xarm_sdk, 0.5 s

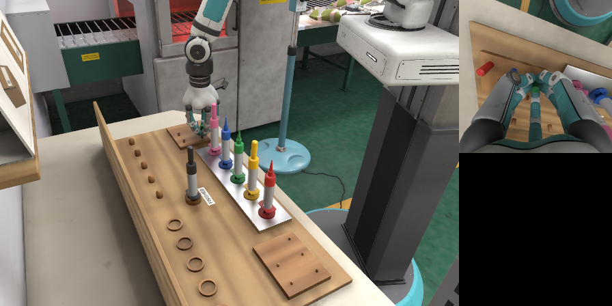R 564 -33 54, 0 0 -100, 22 98 0, 8, tips 0 -13 147, 12 -4 147, 7 10 147, -6 8 147, -11 -3 147. Base. Camera 554 879 588, -7 -82 -56, -100 8 1
arm.set_servo_cartesian([563.6, -33.0, 54.0, -180.0, -0.1, 167.3])
arm.set_gripper_position(41)
arm.move_thumb(0.0, -13.3, 146.6)
arm.move_index(12.3, -4.3, 146.7)
arm.move_middle(6.5, 9.5, 146.6)
arm.move_ring(-6.4, 8.4, 146.7)
arm.move_little(-10.9, -3.5, 146.8)
base.move(0.0, 0.0, 0.0)

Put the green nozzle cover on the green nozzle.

arm.set_servo_cartesian([562.5, -29.0, 152.9, -179.8, 0.1, 163.0])
arm.set_gripper_position(0)
arm.move_thumb(0.0, -0.6, 139.1)
arm.move_index(-5.1, 1.8, 134.9)
arm.move_middle(-3.3, -5.6, 134.8)
arm.move_ring(4.2, -6.0, 135.1)
arm.move_little(6.3, 1.5, 134.9)
base.move(0.0, 0.1, 0.0)
